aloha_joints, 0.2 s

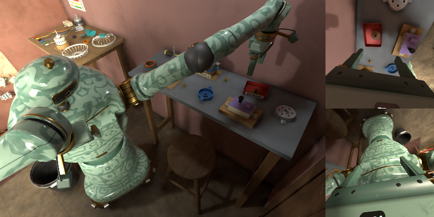R joints 147 11 -80 90 -72 130 -133, 367 3 202, -52 0 -86, -1 -100 0, 110. L joints 158 33 80 51 10 125 -116, 367 716 156, 0 0 -100, 31 -95 0, 90. Torso joints 73. Base. Camera 738 112 610, -62 28 -73, 50 86 -10
[2.754, 0.575, 1.389, 0.896, 0.169, 2.176, -2.032, 0.82, 2.570, 0.187, -1.402, 1.574, -1.265, 2.275, -2.316, 1.00, 0.073, 0.000, 0.000, 0.000]

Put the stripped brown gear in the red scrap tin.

done
